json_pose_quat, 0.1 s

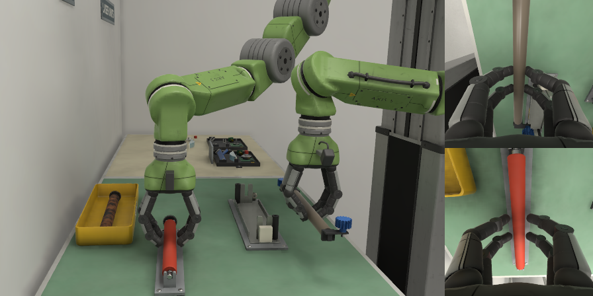R 482 144 42, 0 0 -100, -100 8 0, 27, tips 19 -22 146, 18 21 145, -18 20 145, -18 -20 146. L 220 168 88, 0 0 -100, 100 -8 0, 12, tips 18 14 145, 18 -14 145, -18 -14 145, -18 14 145. Base. Camera 544 993 377, -18 -96 -19, -98 18 2
{"right": {"position": [0.482, 0.144, 0.042], "rotation": [0.002, 0.678, -0.735, 0.001], "gripper": 0.027, "thumb": [0.019, -0.022, 0.146], "index": [0.018, 0.021, 0.145], "middle": [-0.018, 0.020, 0.145], "ring": [-0.018, -0.020, 0.146]}, "left": {"position": [0.220, 0.168, 0.088], "rotation": [0.000, 0.735, 0.678, 0.000], "gripper": 0.012, "thumb": [0.018, 0.014, 0.145], "index": [0.018, -0.014, 0.145], "middle": [-0.018, -0.014, 0.145], "ring": [-0.018, 0.014, 0.145]}, "base": [0.000, 0.000, 0.000]}

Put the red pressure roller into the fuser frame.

{"right": {"position": [0.482, 0.144, 0.030], "rotation": [0.000, 0.678, -0.735, 0.001], "gripper": 0.019, "thumb": [0.019, -0.020, 0.146], "index": [0.018, 0.019, 0.146], "middle": [-0.018, 0.018, 0.145], "ring": [-0.018, -0.017, 0.145]}, "left": {"position": [0.220, 0.168, 0.089], "gripper": 0.000, "thumb": [0.018, -0.010, 0.133], "index": [0.018, 0.023, 0.122], "middle": [-0.018, 0.021, 0.124], "ring": [-0.018, -0.021, 0.124]}}
